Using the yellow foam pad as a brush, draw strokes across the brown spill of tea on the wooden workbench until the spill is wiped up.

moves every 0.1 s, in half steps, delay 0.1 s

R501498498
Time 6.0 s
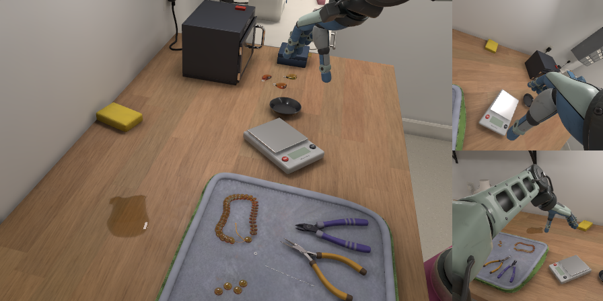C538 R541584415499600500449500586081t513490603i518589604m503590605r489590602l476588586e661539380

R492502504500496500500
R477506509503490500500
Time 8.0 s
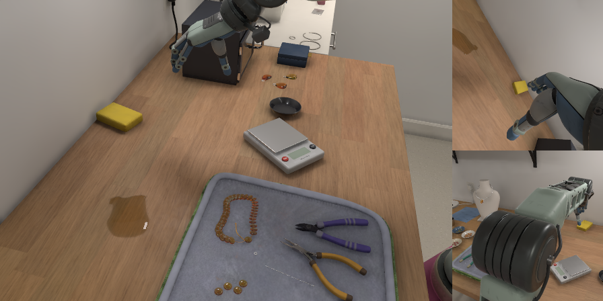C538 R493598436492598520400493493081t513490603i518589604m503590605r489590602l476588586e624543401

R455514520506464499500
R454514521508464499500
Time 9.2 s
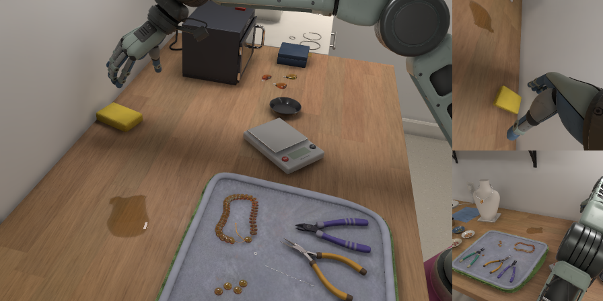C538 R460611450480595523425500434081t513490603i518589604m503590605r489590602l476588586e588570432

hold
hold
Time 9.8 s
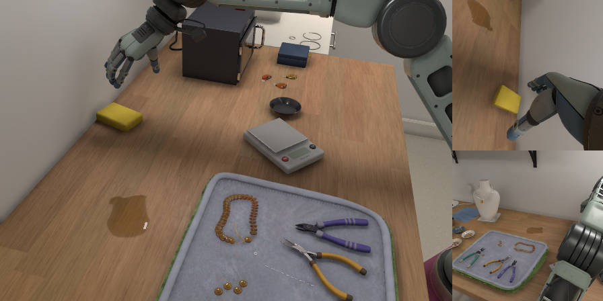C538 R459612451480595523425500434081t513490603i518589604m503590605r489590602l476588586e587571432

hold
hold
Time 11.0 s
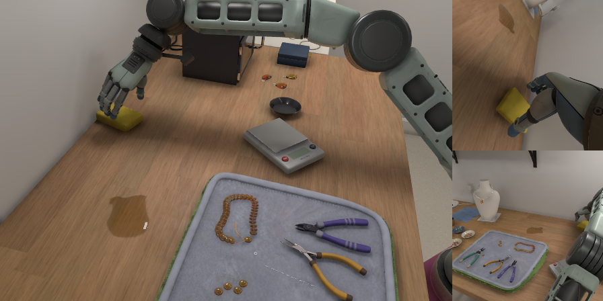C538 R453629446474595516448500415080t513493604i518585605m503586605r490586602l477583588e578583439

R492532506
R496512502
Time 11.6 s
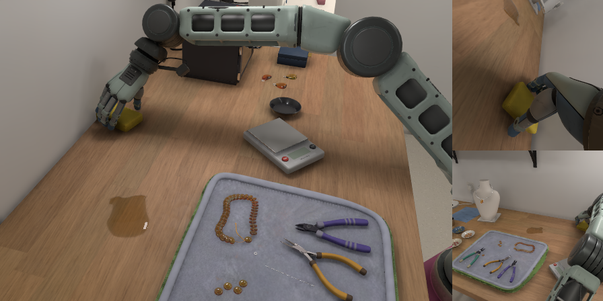C538 R451635447474595516448500415079t513493604i518585605m503586605r490586602l477583588e576587440

Rt500510500i500488500m500488500r500488500l500489504
Rt500509500i500488500m500488500r500488500
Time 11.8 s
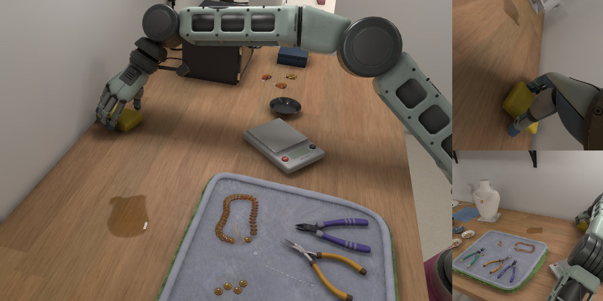C538 R451635447474595516448500415075t513495605i518582606m503583605r490583602l477581590e576587440

Rt500508499i500496500m500490500r500495500l500497501
Rt500506499i500496500r500496500l500499500
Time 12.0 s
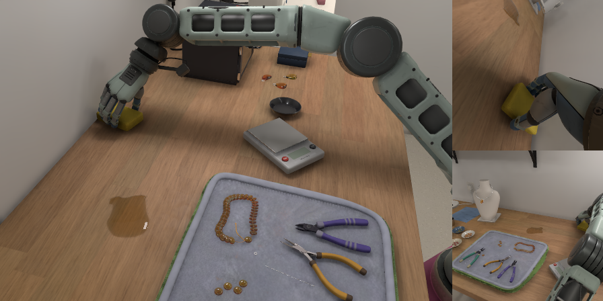C538 R451635447474595516448500415059t513503605i518573605m503574605r490574602l477573592e576587440

Rt500509500i500492500m500496500r500492500l500495500
Rt501522498i500484499m500492499r500491500l500493500
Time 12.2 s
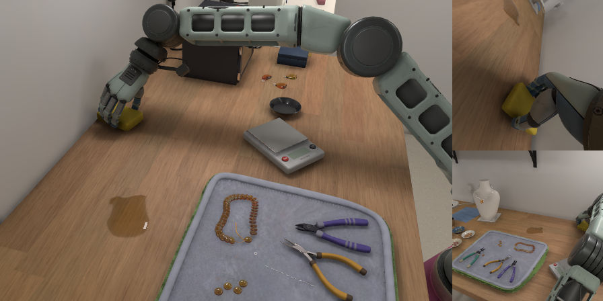C538 R451635447474595516448500415054t513505605i518572606m503572605r490573602l477573592e576587440

Rt502530495i500481497m500489498r500493500l500494500
R504494498t501523495m500490498r500492500l500493500
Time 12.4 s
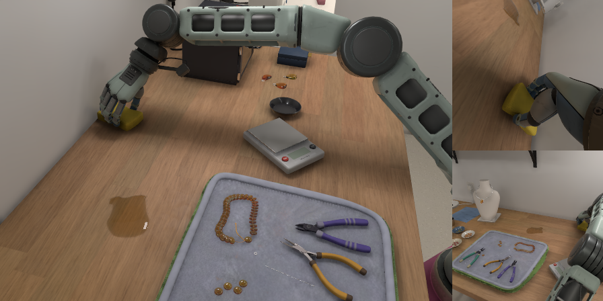C538 R451635447474595516448500415040t513514605i518565605m503568605r490567602l477568592e576587440

R508480494t500512497i500489498m500491499r500489500l500490500
R516464484t500504499i500492499m500493500r500490500l500491500
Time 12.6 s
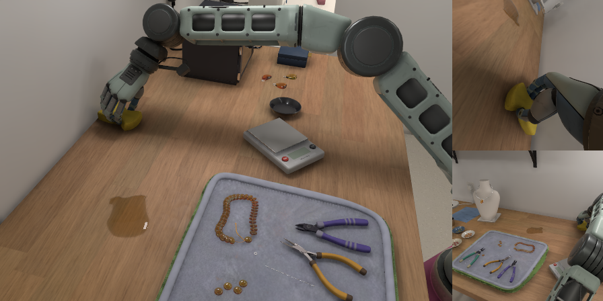C538 R451635447474595516448500415026t513523603i518560604m503563604r490563602l477563592e576586440

R529452465500496500500t500501500i500494500r500493500l500494500
R542452444500492500500t500501500m500496500r500495500l500496500
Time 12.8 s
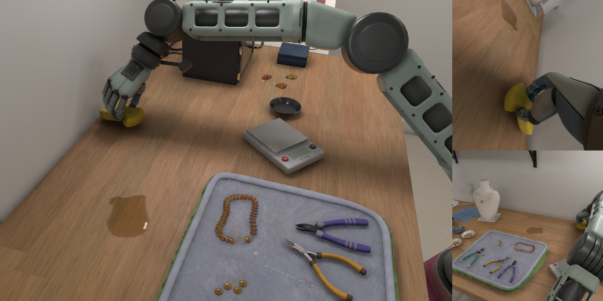C538 R453630445474595516448500415026t513521604i518558605m503560605r489556603l477557592e577584439

R551468423500488500500t500501500i500496500m500497500l500497500
R557486410500482500500t500502500r500497499
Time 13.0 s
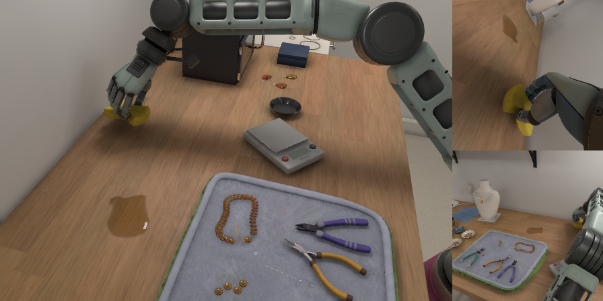C538 R458626438473595515451500413028t513517604i518558605m503559605r489554603l476555592e582579438

R558496402500480500500t500502500l500498500
R558498402500480500500
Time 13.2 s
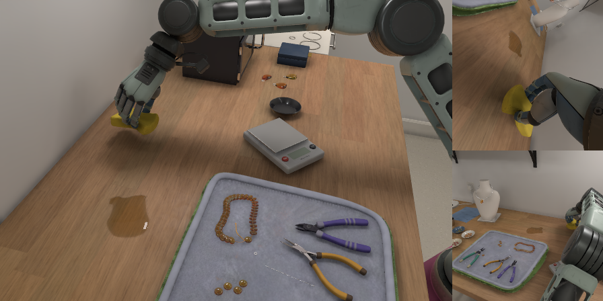C538 R464625428472595513458500409031t513515605i518558606m503558605r489552602l476554592e587572436

R559498401500480500500m500498500r500498500e540458471
R557498404500482500500t500504500i500497500
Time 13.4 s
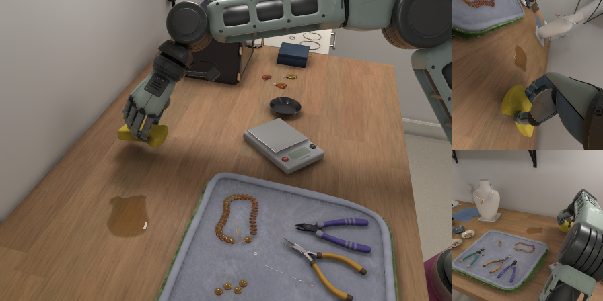C538 R470625417471595511464500407032t513514605i518558606m503558605r489551602l476553592e592568433

R550502409500484500500
R541510420500486500500
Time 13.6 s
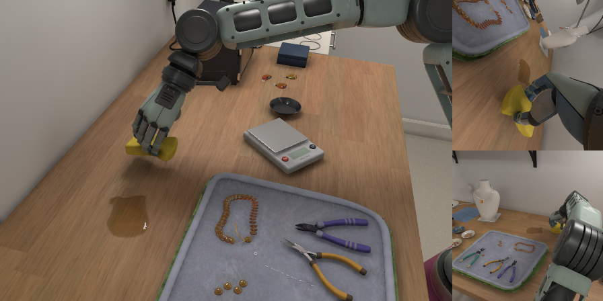C538 R476625407470595509471500404033t513513605i518558606m503558606r489550602l476552592e597563430

R526518441l501499500
R510520464m500497499
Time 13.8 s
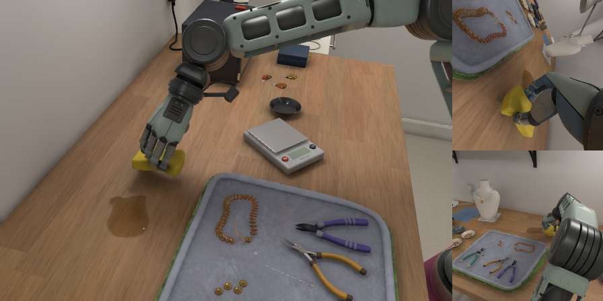C538 R480627399470595508475500403034t513512605i518558606m503558606r489550602l476552592e599561428

R501512483
hold
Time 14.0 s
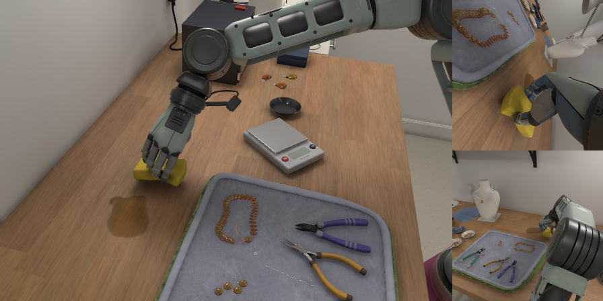C538 R480629396470595508475500403033t513512605i518558606m503558606r489550602l477552592e599560427

hold
R501514493
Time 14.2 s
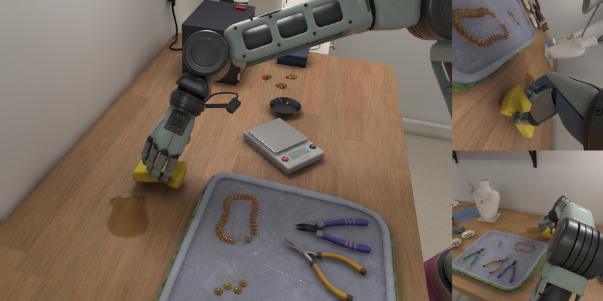C538 R480630396470595508475500403033t513512605i518558606m503558605r489550602l477552592e599560427

R498528483
R494528469
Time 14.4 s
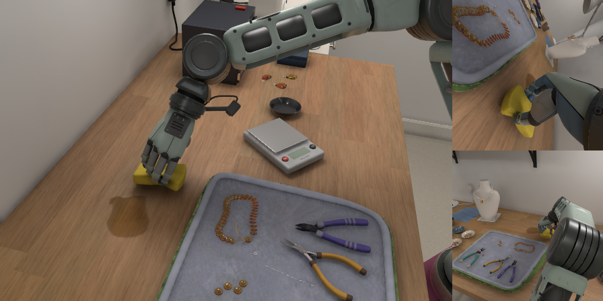C538 R480632395470595508475500403033t513512605i518558606m503558605r489550602l477552592e599561427

R492518457
R486510439
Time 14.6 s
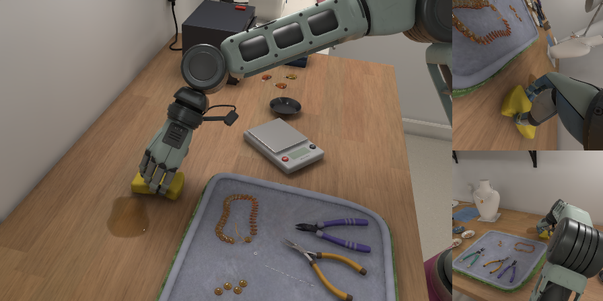C538 R479635391470595508475500403034t512512605i518558606m503558605r489550602l477552592e597561427

R483504426
R481500419m500498500
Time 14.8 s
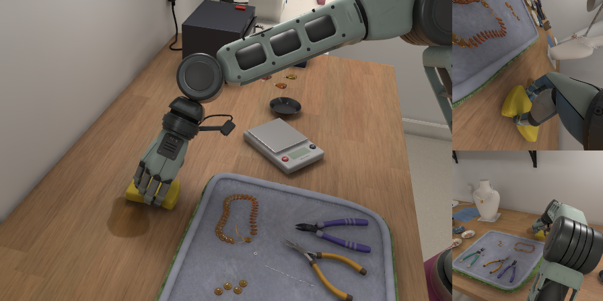C538 R477636384470595508475500403034t512511605i518558606m503558605r489550602l477552592e595562424

R481500417
R481500419
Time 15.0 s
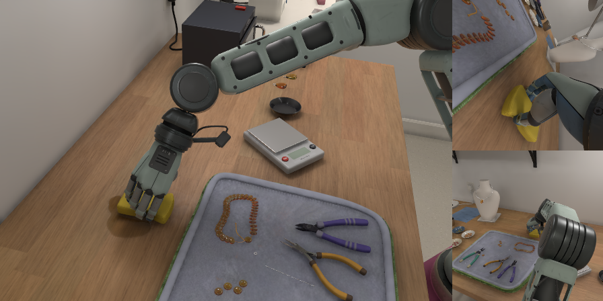C538 R475636375470595508475500403034t512511605i518558606m503558606r489550602l477552592e592562421

R482498422
R479498425
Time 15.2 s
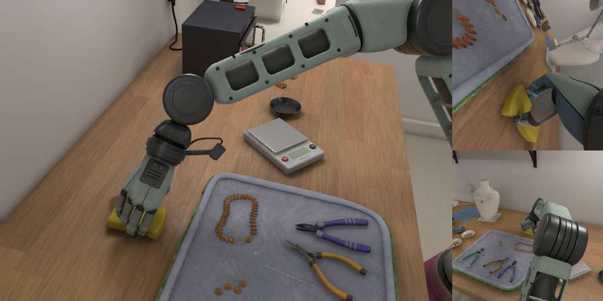C538 R473636367470595508475500403034t512511605i518558606m503558606r489550602l477552592e589563416

R472498437
R457500464
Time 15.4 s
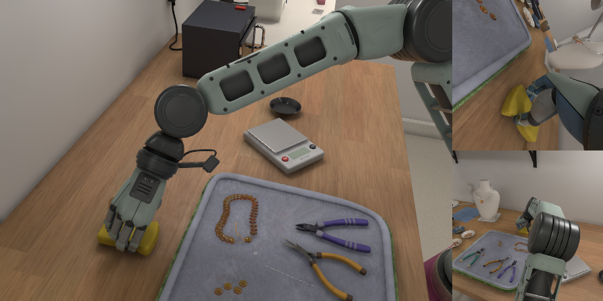C538 R470636359470595508475500403034t513511605i518558606m503558606r489550602l477552592e585564412

R444500492
R455498525
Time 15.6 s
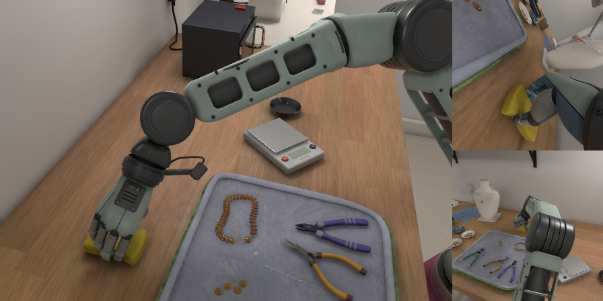C538 R465636356470595508475500403034t513511605i518558606m503558606r489550602l477552592e581567409

R475498549
R498498568
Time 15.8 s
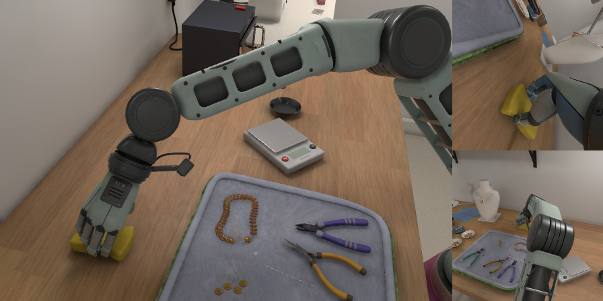C538 R460636360470595508475500403034t513511605i518558606m503558606r489550602l477552592e577570409

R514498577r500499500
R522500583500500500500m500497499
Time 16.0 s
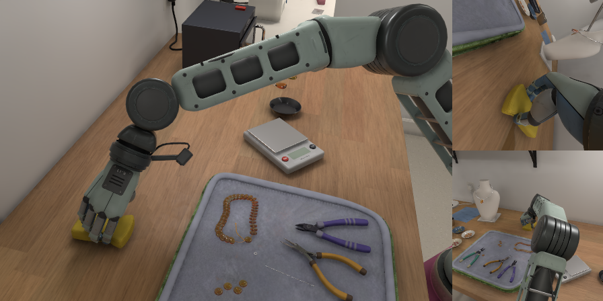C538 R460636367470595508475500403034t513512605i518558606m503558606r489550602l477552592e577571413

R523500582
R523498582
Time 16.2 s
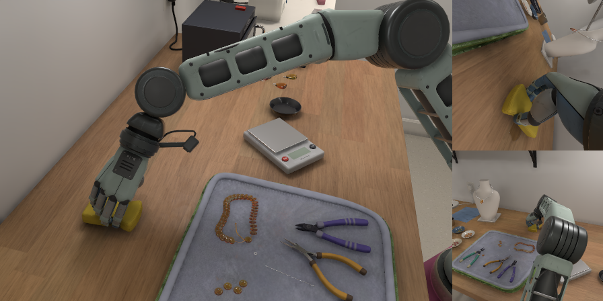C538 R463636375470595507475500403034t512512605i518558606m503558606r489550602l477552592e580570418

R523498582e526494535
R521496578e524494530
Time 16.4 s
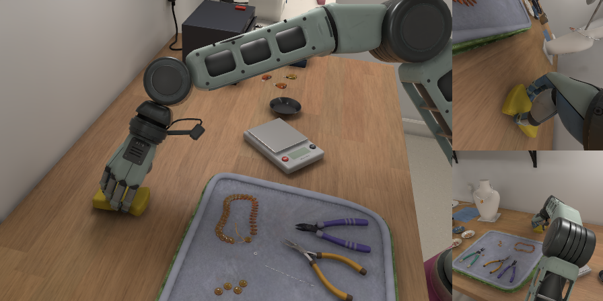C538 R465636384470595508475500403034t513512605i518558606m503558606r489550602l477552592e583569422

R519488571e522494526
R515468560500504500500
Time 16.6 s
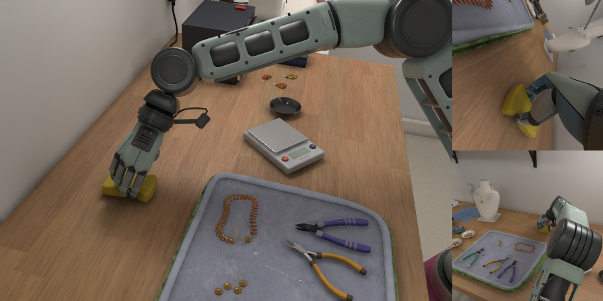C538 R467635393470595508475500403034t513512605i518558606m503558606r489550602l477552592e586569425

R510448550500508500500
R502450554500510500500
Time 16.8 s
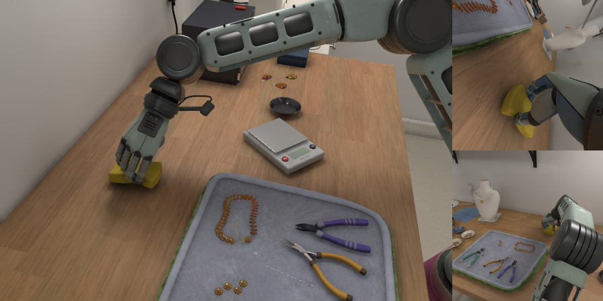C538 R468631399470595508473500404034t513512605i518558606m503558606r489549602l477552592e588568428

R491464560501512498500
R487480557501510498500
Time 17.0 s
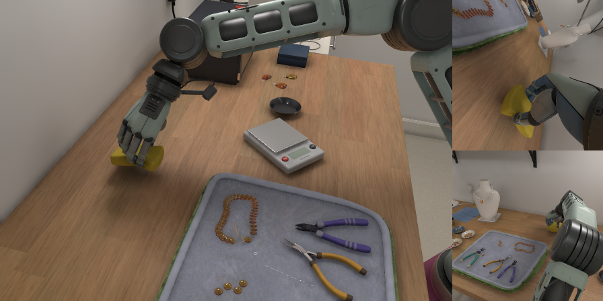C538 R468627405471595509469500405034t513512605i518558606m503558606r489549602l477552592e590567428

R487490544500508500500
R494498523
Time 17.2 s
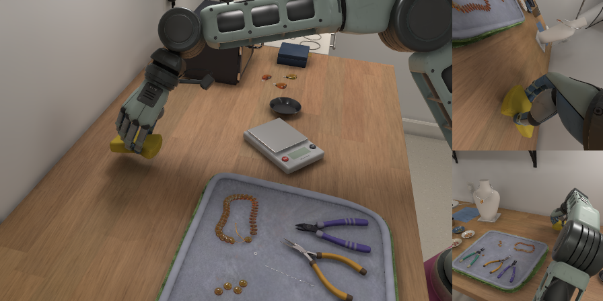C538 R466625411471595510466500406034t513512605i518558606m503558606r489549602l477552592e590567429

hold
hold
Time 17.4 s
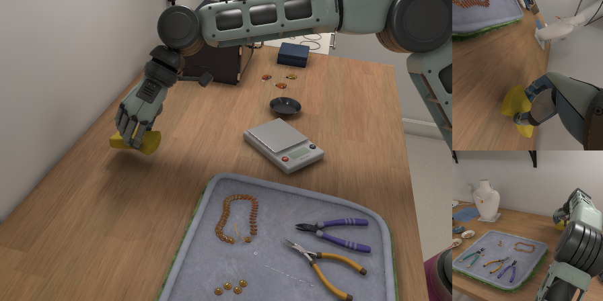C538 R466625413471595510465500406034t513512605i518558606m503558606r489549602l477552592e589568430

R497498516502502501500
R489498538502504501500
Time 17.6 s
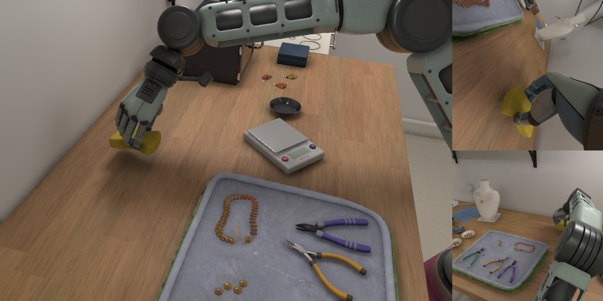C538 R466625414471595511465500406034t513512605i518558606m503558606r489549602l477552592e589568430

R482498563500508500500
R476496579500512500500
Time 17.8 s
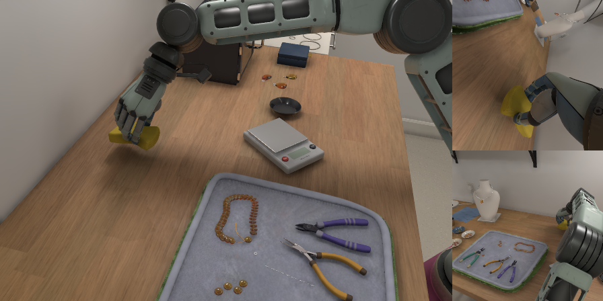C538 R464625419471595512463500407034t513512605i518558606m503558606r489549602l477552592e588570432

R471498593500516500500
R470504595500516500500
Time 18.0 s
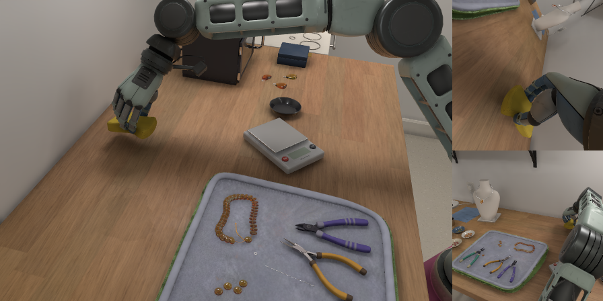C538 R461625429472595513458500409034t513512605i518558606m503558606r489549602l477552592e586573434

R470522582500514500500
R474538559500510500500
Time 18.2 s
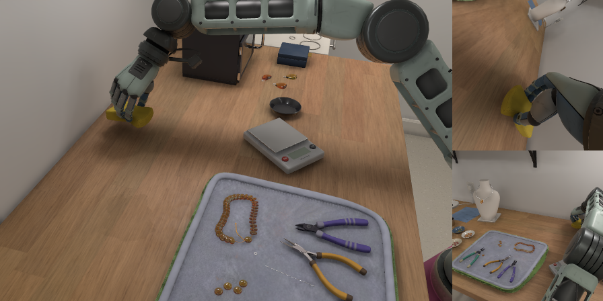C538 R457626439473595514453500412034t513512605i518558606m503558606r489549602l477552592e583577437

R482542534
R488536514
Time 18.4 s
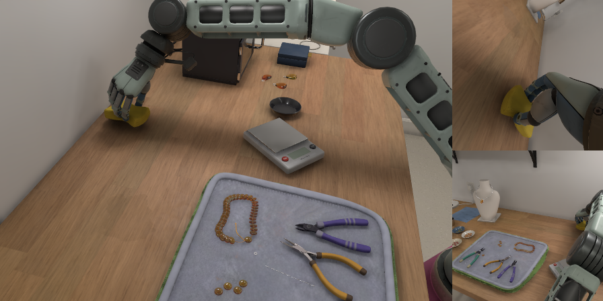C538 R455632445474595515450500413034t513512605i518558606m503558606r489549602l477552592e580582439

R496516502
R500504500502500501500
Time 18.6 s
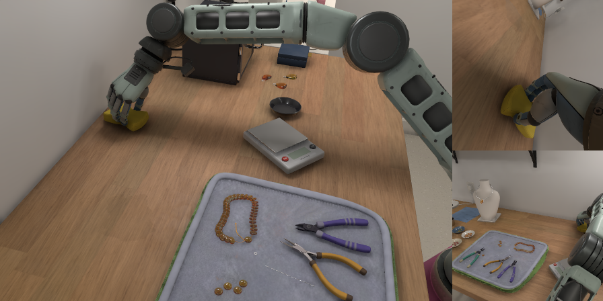C538 R453635446474595515450500413034t513512605i518558606m503558606r489549602l477552592e578584440

hold
hold
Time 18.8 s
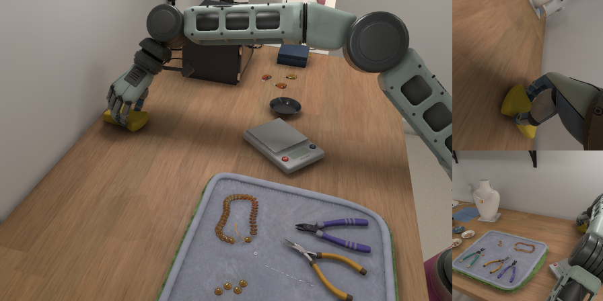C538 R453635446473595516450500413034t513512605i518558606m503558606r489549602l477552592e578584441

Rt500504500i499499500m500501500r500503501l499503500
Rt500495501i500510501m500512501r500513503l498514501
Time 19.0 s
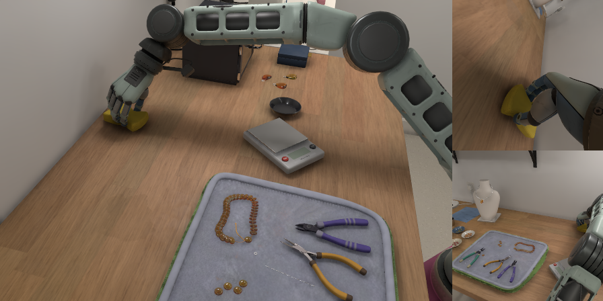C538 R453635446473595516450500413034t513512605i518558606m503558606r489549602l477552592e578584441

Rt500485500i500520500m500520501r500526502l499524499
Rt500484499i500522499m500520500r500529500l498526496
